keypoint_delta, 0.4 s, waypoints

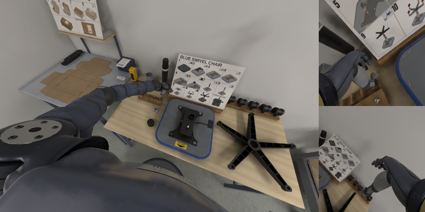R 525 194 222, 1 94 35, 2 -35 94, 94, tips 15 -8 124, 21 101 125, 4 101 125, -13 102 122, -27 99 105. L 44 687 564, 4 100 -3, -45 -1 -89, 15, tips 17 -25 106, 18 -67 107, 6 -44 74, -10 -40 66, -22 -39 59. Base. Head 21 57. Camera 728, 0 84 55, 100 0 0

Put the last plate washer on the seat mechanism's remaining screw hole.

R500500500500502496500499504t500500500i500500500m500500500l500502499 L506515495492502513488501505t500499500i500499500m500500501r500500501l501500500 B500500500 E499500
